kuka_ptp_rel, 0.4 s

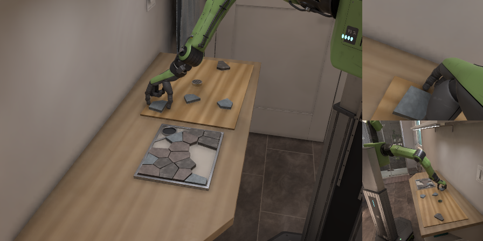R joints -56 83 89 -24 137, 312 -600 24, 18 11 -98, 54 -84 0, 45, tips 15 5 124, 15 87 125, 7 44 74, -10 40 66. Torso joints 791. Base. Camera 960 480 732, -48 -70 -53, -82 57 1

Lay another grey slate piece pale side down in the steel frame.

PTP_REL {A1 -0.02, A2 0.05, A3 0.06, A4 -0.07, A5 0.04}
GRIP(38.0)
SET_thumb({thumb_x -0.1, thumb_y 4.6, thumb_z 0.0})
SET_index({index_x 0.0, index_y -5.1, index_z 0.0})
